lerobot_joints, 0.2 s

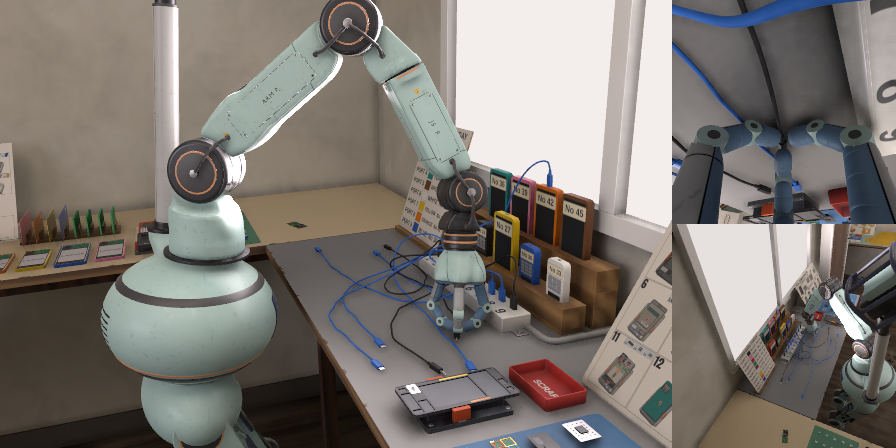R joints 32 38 110 -22 29 51, 349 -299 4, -14 -19 -97, 46 -88 11, 12, tips 0 -13 133, 12 7 133, -14 7 130. Torso joints 298. Base. Camera -208 -1157 515, 34 89 -29, 93 -37 -4
{"j1.pos": 31.8, "j2.pos": 38.3, "j3.pos": 110.0, "j4.pos": -21.7, "j5.pos": 29.0, "j6.pos": 50.8, "grip.pos": 9, "thumb_x.pos": 0.0, "thumb_y.pos": -12.8, "thumb_z.pos": 132.7, "index_x.pos": 11.7, "index_y.pos": 6.7, "index_z.pos": 132.9, "middle_x.pos": -14.2, "middle_y.pos": 7.3, "middle_z.pos": 130.1, "t1.pos": 297.7, "forward.pos": 0.0, "left.pos": 0.0, "turn_left.pos": 0.0}

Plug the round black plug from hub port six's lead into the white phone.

{"j1.pos": 31.7, "j2.pos": 39.1, "j3.pos": 109.7, "j4.pos": -21.6, "j5.pos": 28.5, "j6.pos": 50.7, "grip.pos": 3, "thumb_x.pos": 0.0, "thumb_y.pos": -7.8, "thumb_z.pos": 132.7, "index_x.pos": 6.7, "index_y.pos": 3.7, "index_z.pos": 132.9, "middle_x.pos": -11.6, "middle_y.pos": 6.5, "middle_z.pos": 132.2, "t1.pos": 297.4, "forward.pos": 0.0, "left.pos": 0.0, "turn_left.pos": 0.0}
